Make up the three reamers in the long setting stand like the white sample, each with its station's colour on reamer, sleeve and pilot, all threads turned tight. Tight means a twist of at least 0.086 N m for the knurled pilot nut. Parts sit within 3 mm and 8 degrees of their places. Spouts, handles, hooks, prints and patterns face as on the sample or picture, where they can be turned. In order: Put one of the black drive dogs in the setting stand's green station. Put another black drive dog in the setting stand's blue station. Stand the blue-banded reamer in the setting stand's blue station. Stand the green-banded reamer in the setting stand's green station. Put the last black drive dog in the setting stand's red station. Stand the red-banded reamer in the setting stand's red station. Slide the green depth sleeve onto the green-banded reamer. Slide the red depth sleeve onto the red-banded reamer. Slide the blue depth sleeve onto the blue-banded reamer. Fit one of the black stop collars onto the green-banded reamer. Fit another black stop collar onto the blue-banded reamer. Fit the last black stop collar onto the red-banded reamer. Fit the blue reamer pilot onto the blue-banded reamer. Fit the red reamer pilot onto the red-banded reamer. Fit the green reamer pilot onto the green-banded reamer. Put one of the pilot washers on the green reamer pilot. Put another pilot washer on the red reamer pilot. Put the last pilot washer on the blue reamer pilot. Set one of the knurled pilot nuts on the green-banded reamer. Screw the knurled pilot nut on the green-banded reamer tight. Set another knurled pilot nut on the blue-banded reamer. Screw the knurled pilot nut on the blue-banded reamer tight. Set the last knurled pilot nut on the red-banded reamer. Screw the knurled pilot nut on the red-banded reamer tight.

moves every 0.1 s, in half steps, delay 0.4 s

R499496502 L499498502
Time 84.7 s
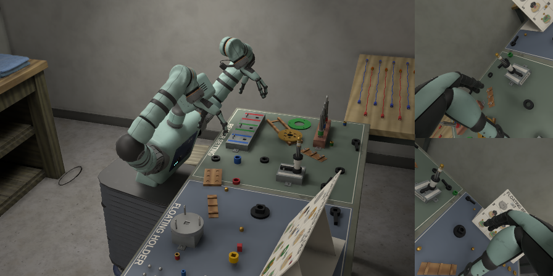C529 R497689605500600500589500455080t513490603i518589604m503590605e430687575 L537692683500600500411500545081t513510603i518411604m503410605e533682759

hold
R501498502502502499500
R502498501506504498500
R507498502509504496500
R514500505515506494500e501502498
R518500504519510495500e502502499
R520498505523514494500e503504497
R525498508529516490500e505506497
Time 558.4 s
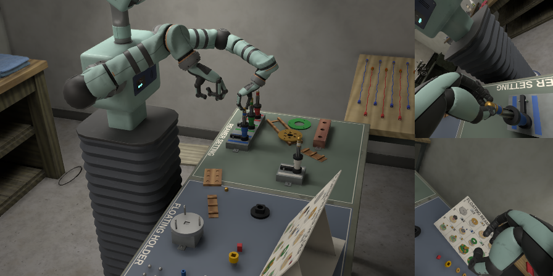C529 R497639553500600500594500466014t514521591i514558592m505536562e409623540 L531717702500600500592500539006t513469604i520450605m505450605e508660764

L498496499500454500500t499496499i500502499m500502499e483490529
L496496501500412500500t501500500i500499500m500501500
L495496505500392500500t501501500m500499500
L497496505500388500500t501502500i500498500m500499500
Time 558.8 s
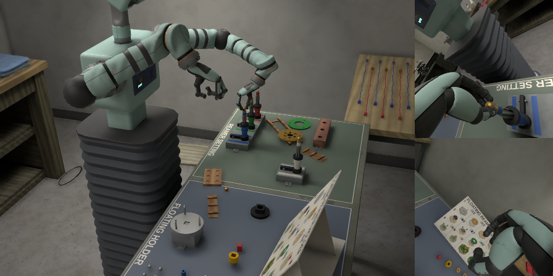C529 R497638554500600500594500466014t514521591i514558592m505536562e409623540 L531717703500600499592500540007t513470604i520450605m506450605e508660764

L499496502500388500500t501502500i500497500m500498500
L499498502500390500500t501503500i500496500m500497500
L498500501499398498500t500504499m500496499
L498498499498406499500t500504500
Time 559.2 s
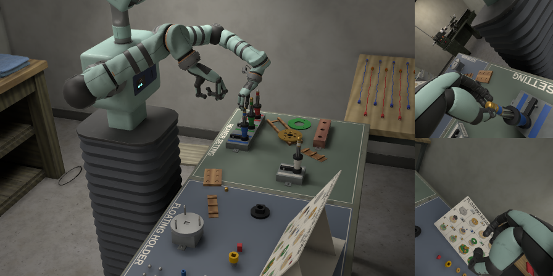C529 R497638554500600500594500466014t514521591i514558592m505536562e409623540 L531716703500600501540499592011t512472605i520449605m506448606e498656777

L495496497498412499500m500499500
L493496498498414501500t500501500e489522507
L498496499498410499500
L501498502499400498500
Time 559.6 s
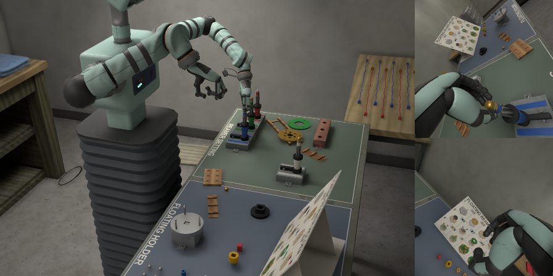C529 R497639554500600500594500466014t514521591i514558592m505536562e410623540 L531717703500600501465499593018t513475604i520445605m506445605e490648784

L502494501499392498500t500497500i500503500m500503500
L502496499499388498500t500495500i500505500m500506500
L499496498501396498500
L498496499503436497500t500496500i500505500m500506500
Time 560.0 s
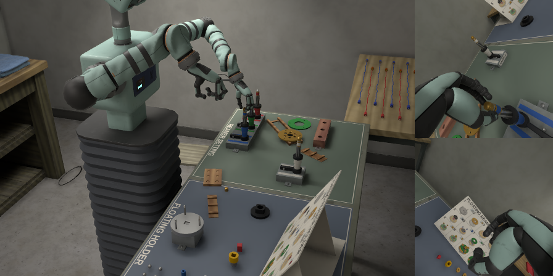C529 R497638554500600500594500466014t514521591i514558592m505536562e410624541 L530717703499600500413499550019t513476604i520445605m506445606e490655784

L498498501502486499500t500496500i499505500m500506500
L497498503501542502500t500501500i499506500m500501499
L495498503501588502500t500496499i499502499m499502498
L497500505500608500500t501490497i499503498m499503498
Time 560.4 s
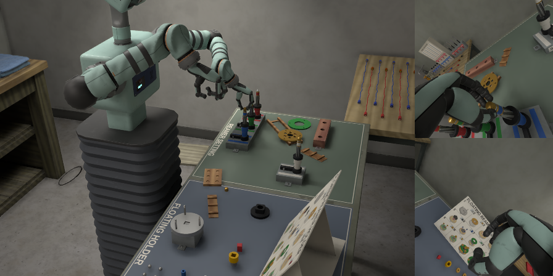C529 R497639553500600500594500466014t514521591i514558592m505536562e410624541 L531716702501600499401500483010t513472605i521450605m506450606e499666773

L499498504500612500500t501484495i499504498m499506498
L501498502500606500500t501485495i499506498m500506498
L502498499498596499500i499507497m500507497
L502496499498592501500t500488496i498508497
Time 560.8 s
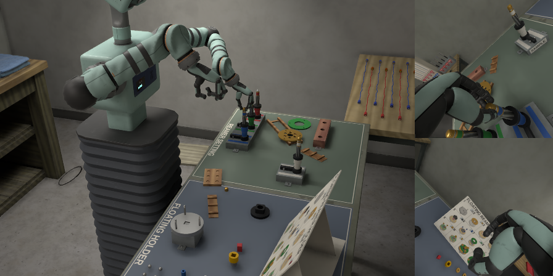C529 R497638554501600500594500466014t514521591i514558592m505536562e410624541 L530717702499600500406499535008t513473605i520452605m505452605e492659782

L502496499498592501500t499488496
L500496500498594501500m500506497
L498496501496602501500
L498494501496608501500e544536455
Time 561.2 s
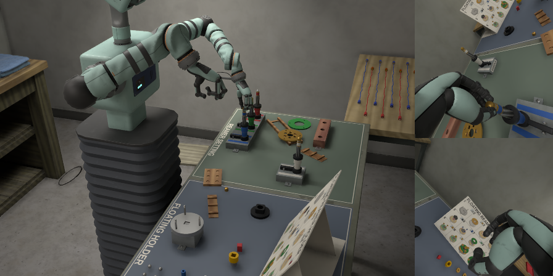C529 R497639554500600500594500466014t514521591i514558592m505536562e410624541 L530717703500600502447499585006t514470604i521451605m505452605e489651786

L498494499498612501500
L499494498500612500500
L499496496500612500500
L499496498500584500500t499492497i499505498m500504498
